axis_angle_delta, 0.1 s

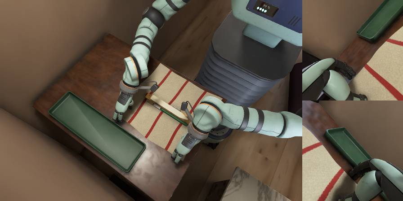R 562 -265 12, 0 0 -100, 100 1 0, 47, tips 13 9 105, 18 69 105, 3 69 105. L 561 -24 12, 0 0 -100, -100 -1 0, 46, tips 13 -10 104, 18 -69 105, 3 -69 105. Base. Camera 742 -34 703, -37 -24 -90, -58 82 2

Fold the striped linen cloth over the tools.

right position: 0.0 0.0 -0.3; gripper: 4.7; thumb: 0.0 0.1 0.0; index: 0.0 0.0 0.0; middle: 0.0 0.0 0.0
left position: 0.0 0.0 -0.3; rotation: -0.70 0.71 -0.09 0.1; gripper: 4.7; thumb: 0.0 0.0 0.0; index: 0.0 -0.1 0.0; middle: 0.0 0.0 0.0
base: 0.0 0.0 0.0
